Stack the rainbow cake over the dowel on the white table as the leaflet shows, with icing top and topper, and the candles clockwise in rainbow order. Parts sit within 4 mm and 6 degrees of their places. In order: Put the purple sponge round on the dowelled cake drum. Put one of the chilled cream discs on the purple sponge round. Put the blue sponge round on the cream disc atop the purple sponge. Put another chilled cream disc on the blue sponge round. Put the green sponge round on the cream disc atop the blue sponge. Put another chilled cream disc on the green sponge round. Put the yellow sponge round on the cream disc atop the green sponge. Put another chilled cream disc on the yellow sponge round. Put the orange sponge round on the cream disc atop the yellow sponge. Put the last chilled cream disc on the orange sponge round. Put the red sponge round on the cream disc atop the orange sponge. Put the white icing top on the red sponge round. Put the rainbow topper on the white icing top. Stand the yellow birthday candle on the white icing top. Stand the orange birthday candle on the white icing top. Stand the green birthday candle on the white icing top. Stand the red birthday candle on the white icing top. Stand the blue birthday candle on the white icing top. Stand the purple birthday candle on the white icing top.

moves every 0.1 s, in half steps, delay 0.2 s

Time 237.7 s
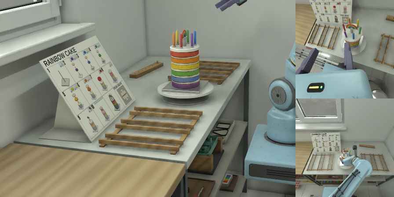C518 R563552669413550495494500600072e641528597

done
